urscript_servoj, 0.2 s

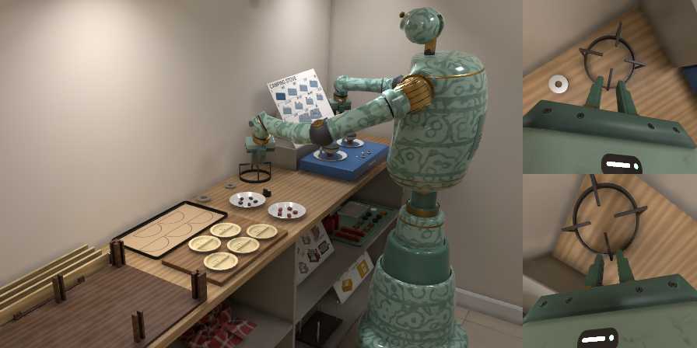R joints 53 52 -46 65 80 -95 86, 538 -527 954, 16 -21 -96, -79 -61 0, 24. L joints 65 26 -61 57 95 -74 -10, 636 179 956, 29 -37 -88, -79 -61 0, 24. Torso joints 416. Base. Camera -263 2016 1706, 40 -84 -37, -90 -43 0
servoj([0.9268, 0.9075, -0.8029, 1.1266, 1.4039, -1.6659, 1.5052]) # right
rq_move(200) # right
servoj([1.1285, 0.4558, -1.0731, 0.9999, 1.6601, -1.2889, -0.1824]) # left
rq_move(198) # left
set_torso([0.416])
set_base([0.000, 0.000, 0.0000])

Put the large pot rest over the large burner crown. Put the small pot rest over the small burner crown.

servoj([0.9280, 0.9047, -0.8031, 1.1215, 1.4023, -1.6645, 1.5024]) # right
servoj([1.1290, 0.4560, -1.0754, 1.0033, 1.6579, -1.2887, -0.1772]) # left
